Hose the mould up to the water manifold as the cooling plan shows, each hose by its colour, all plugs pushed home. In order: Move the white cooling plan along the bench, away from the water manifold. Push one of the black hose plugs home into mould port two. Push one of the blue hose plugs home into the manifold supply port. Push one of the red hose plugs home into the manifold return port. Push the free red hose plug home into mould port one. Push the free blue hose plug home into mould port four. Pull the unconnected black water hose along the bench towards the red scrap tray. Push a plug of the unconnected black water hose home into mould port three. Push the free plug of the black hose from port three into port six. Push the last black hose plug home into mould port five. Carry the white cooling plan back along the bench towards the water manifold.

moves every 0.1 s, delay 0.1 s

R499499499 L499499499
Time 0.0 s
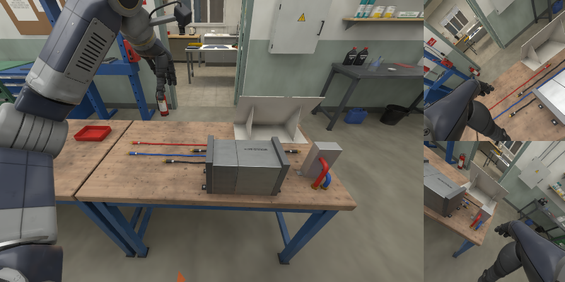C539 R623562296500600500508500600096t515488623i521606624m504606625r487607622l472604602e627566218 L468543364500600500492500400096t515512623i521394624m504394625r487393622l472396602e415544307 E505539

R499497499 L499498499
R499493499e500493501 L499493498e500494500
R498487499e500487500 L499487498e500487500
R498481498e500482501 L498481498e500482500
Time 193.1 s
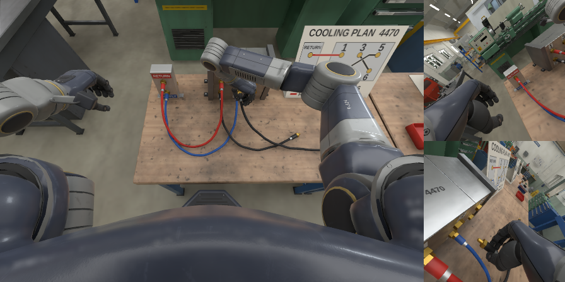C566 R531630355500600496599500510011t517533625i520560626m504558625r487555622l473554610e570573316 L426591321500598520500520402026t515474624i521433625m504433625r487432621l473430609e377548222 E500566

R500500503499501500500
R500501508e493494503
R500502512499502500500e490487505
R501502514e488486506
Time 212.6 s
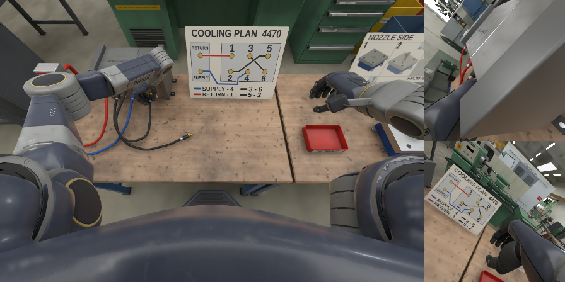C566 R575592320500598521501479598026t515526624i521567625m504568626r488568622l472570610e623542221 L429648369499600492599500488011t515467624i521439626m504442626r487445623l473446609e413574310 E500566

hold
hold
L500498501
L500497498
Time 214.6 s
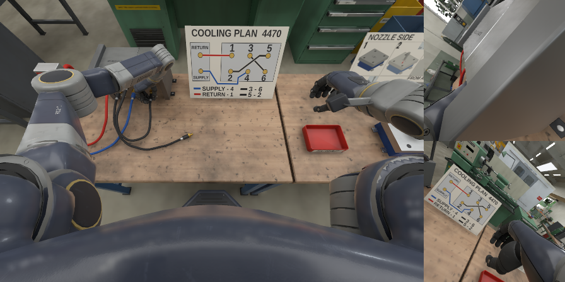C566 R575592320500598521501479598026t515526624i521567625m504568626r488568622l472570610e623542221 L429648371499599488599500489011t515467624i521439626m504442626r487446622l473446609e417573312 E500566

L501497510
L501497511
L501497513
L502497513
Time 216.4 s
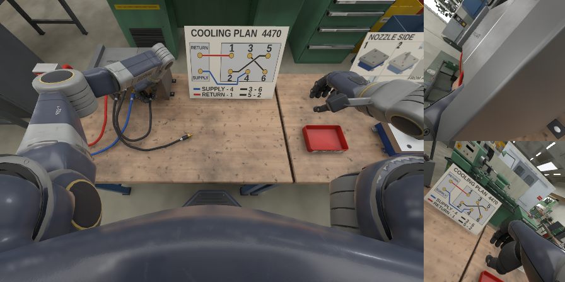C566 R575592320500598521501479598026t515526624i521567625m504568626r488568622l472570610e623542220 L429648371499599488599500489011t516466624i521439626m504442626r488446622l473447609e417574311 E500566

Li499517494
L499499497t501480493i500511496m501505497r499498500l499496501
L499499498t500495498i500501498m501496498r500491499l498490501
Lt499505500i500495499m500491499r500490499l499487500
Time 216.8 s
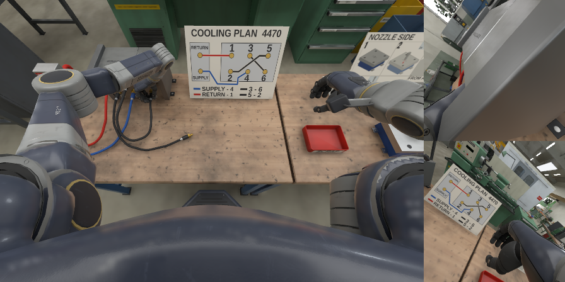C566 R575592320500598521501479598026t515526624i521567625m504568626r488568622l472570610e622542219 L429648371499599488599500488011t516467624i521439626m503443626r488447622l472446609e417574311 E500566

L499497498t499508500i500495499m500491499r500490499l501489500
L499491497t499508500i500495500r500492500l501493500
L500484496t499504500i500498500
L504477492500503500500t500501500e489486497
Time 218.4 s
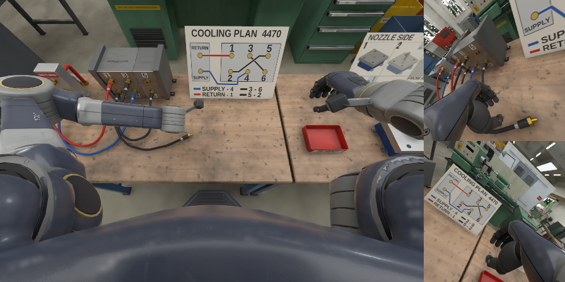C566 R575592320500598521501479598026t515526624i521567625m504568626r488568622l472570610e623542221 L461645329499600499556500417026t515474624i521432626m504433626r488432621l472430610e403571303 E500566

L508503488500507499500
L504502493
L501500497500501500500
hold
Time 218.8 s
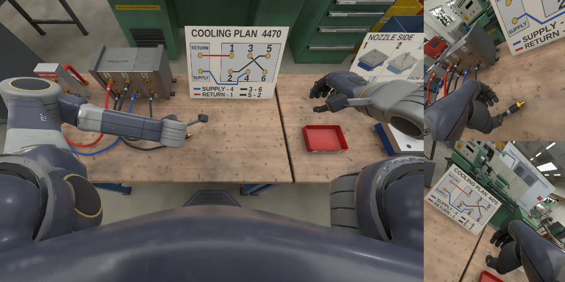C566 R575592320500598521501479598026t515526624i521567625m504568626r488568622l472570610e623542221 L465646323500600499546500411026t515474624i521432626m504433626r488432621l472430610e404572304 E500566

hold
L502507501
L505514503e508507504
L507521504501499500500e512511505
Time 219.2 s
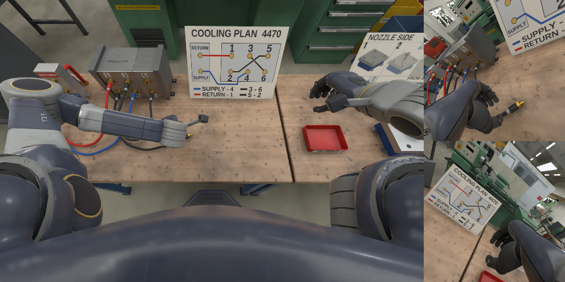C566 R575592320500598521501479598026t515526624i521567625m504568626r488568622l472570610e623542221 L466647323500600499545499411026t515474624i521432626m504433626r488432621l472430610e404573304 E500566

L508524504e513514504
L505523502e509514501
L502519500e505511499
L500513499e503507499
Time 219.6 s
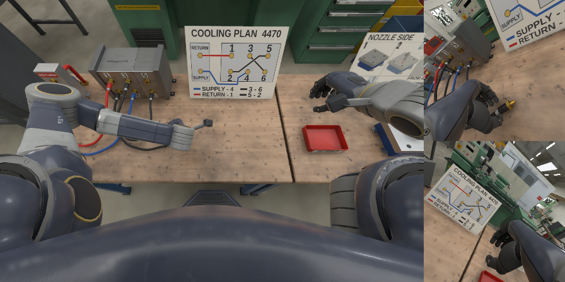C566 R575592320500598521501479598026t515526624i521567625m504568626r488568622l472570610e623542221 L469657325500600500546500411026t515474624i521432626m504433626r488432621l472430610e409578305 E500566

L499509499e502505499
Le501502500
hold
hold
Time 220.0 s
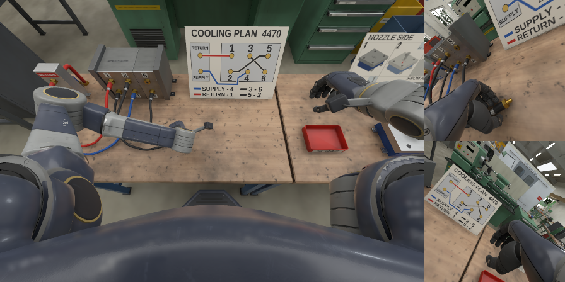C566 R575592320500598521501479598026t515526624i521567625m504568626r488568622l472570610e623542221 L469661325500600501546501411026t515474624i521433625m504433625r488432621l472430610e410580305 E500566

Li500499500m501499500
hold
hold
L500501498t500497501i500504500m500504500r500504500l500505500
Lt500496500m500505500l500506500
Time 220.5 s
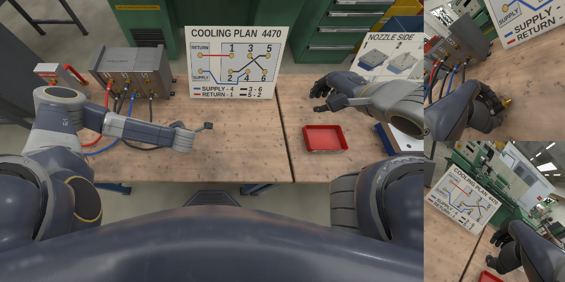C566 R575592320500598521501479598026t515526624i521567625m504568626r488568622l472570610e623542221 L469661325500600501546501411026t515474624i521433625m505433625r488432621l472431610e410580305 E500566

Lt500495500i500505500m499505500r500505500l500506499
Lt500495500i500505500m500505500r500505500l500507499
Lt500495500i500505500m500505500r500505500l500506500
Lt500494500i500506500m500505500r500505500l500505500
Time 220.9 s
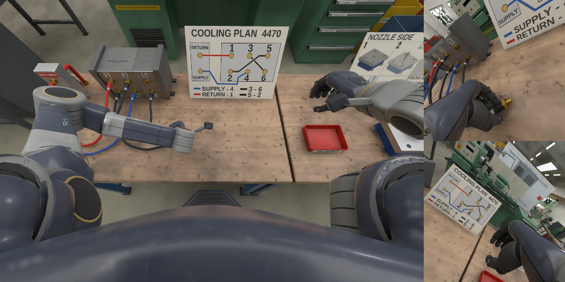C566 R575592320500598521501479598026t515526624i521567625m504568626r488568622l472570610e623542221 L469661325500600500546500411017t515471625i521439626m504440626r488439621l472440609e410580305 E500566

Lt500498500i500501500m500506500r500505500l500505500
Lt501492498i500503499m500501499r500506500l500503500
Lt502483495i499507497m500502498r500504500
Lt503473491i499513496m500507497r500504500l500502500
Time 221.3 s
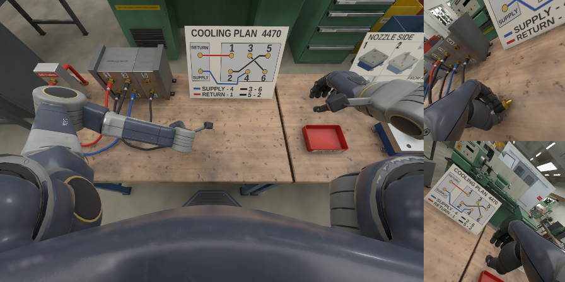C566 R575592320500598521501479598026t515526624i521567625m504568626r488568622l472570610e623542221 L469661325500600500546500411014t515471625i521441626m504443626r487445622l472445609e410580305 E500566

Lt503472490i499514495
hold
hold
Lm501507497r500503499
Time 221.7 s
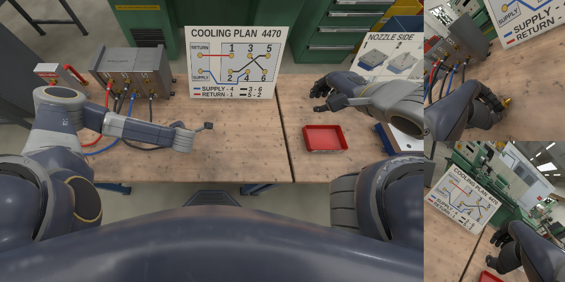C566 R575592320500598521501479598026t515526624i521567625m504568626r488568622l472570610e623542221 L469661325500600500546500411011t515469625i521441626m504444626r487446622l472447609e410580305 E500566

L498500500i500514495
L498493500
L498484500i499515495r501504498
L496474501499498499500e491485500
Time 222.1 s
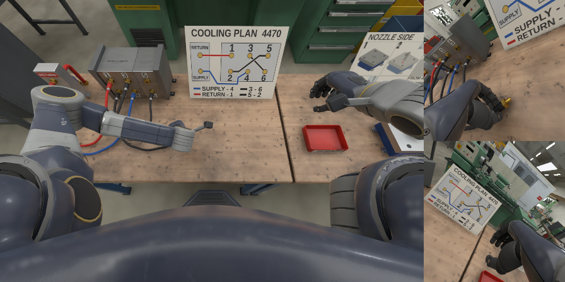C566 R575592320500598521501479598026t515526624i521567625m504568626r488568622l472570610e623542221 L469659325500600500546500411011t515469625i521441626m504444626r487447622l472447609e409580305 E500566

L492466504497497498500e486478498
L485458511494494496500e477472492
L477455517492490495500e472471486
L468456523491486494500e470473480
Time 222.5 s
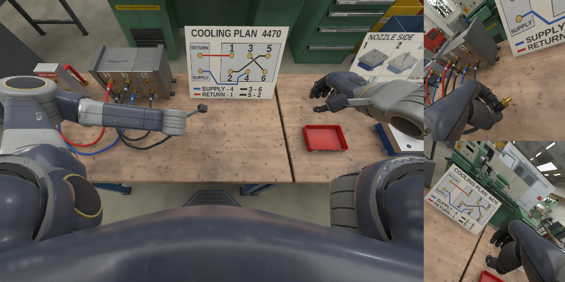C566 R575592320500598521501479598026t515526624i521567625m504568626r488568622l472570610e622542221 L464643329504600494552492415011t516469625i520441626m504444626r487447622l472447609e403571304 E500566

L463462527491482494500e475479480
L460477529494478497500e485487487
L459493528498474501500
L462500526501472504500
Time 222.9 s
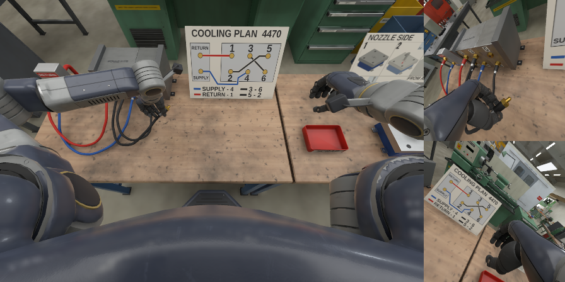C566 R575592320500598521501479598026t515526624i521567625m504568626r488568622l472570610e623542221 L449630341514598486574481435011t516469625i520441626m504444626r487447622l472447609e393562296 E500566

L467500524502473507500
L473500520502476508500e511498512
L478500516502479509500
L482500512502482508500
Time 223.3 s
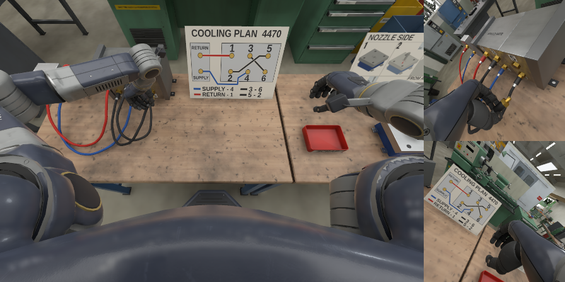C566 R575592320500598521501479598026t515526624i521567625m504568626r488568622l472570610e623542220 L435631351508599493594490468011t516469625i520441626m504444626r487447622l472447609e395562298 E500566

L485500509502486506500
L489500506501490505500
L493500504501494503500
L497499502501497502500
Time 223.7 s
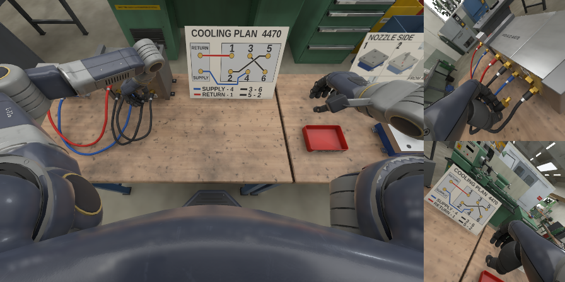C566 R575592320500598521501479598026t515526624i521567625m504568626r488568622l472570610e623542220 L429631355501600496599498487011t516469625i520441626m504444626r487447622l472447609e399563302 E500566

L499499500
L500499499500500500500
hold
hold
L499500503
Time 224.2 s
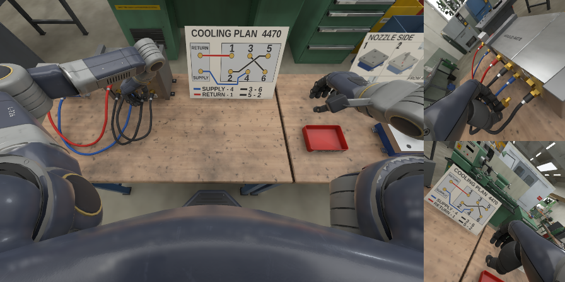C566 R575592320500598521501479598026t515526624i521567625m504568626r488568622l472570610e623542220 L429631355500600496599499489011t516469625i520441626m504444626r487447622l472447609e400563303 E500566

L499501508499500500500
L500502513
L501502515499499500500
L500501515
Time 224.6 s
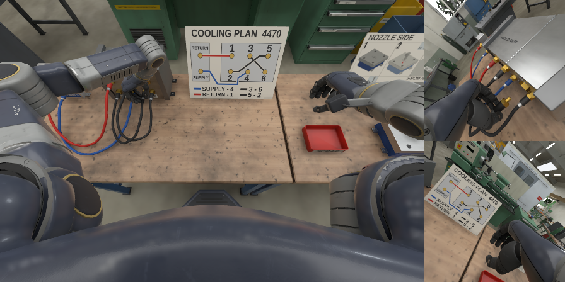C566 R575592320500598521501479598026t515526624i521567625m504568626r488568622l472570610e623542220 L429632360500600495599499489011t516469625i520441626m504444626r487447622l472447609e402564304 E500566

L500500513499500500500e511498508
L500500510e509496507
L499499508
L499499506
